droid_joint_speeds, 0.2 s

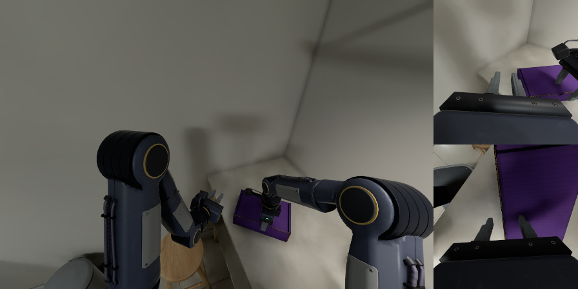R joints -25 50 -5 90 -19 49 -53, 489 -35 91, 0 0 -100, 100 -3 0, 56. L joints -23 31 -25 144 -3 -64 -14, 474 171 198, 94 -11 -31, -16 -98 -11, 24. Torso joints 529. Base. Camera 57 29 761, 78 27 -57, 33 -95 0

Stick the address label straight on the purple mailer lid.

[0.04, -0.36, 0.08, -0.12, 0.06, 0.42, -0.15, 0.49, 0.07, -0.01, -0.11, -0.01, -0.61, -0.32, -0.27, 0.78, 0.000, 0.000, 0.000, 0.00]
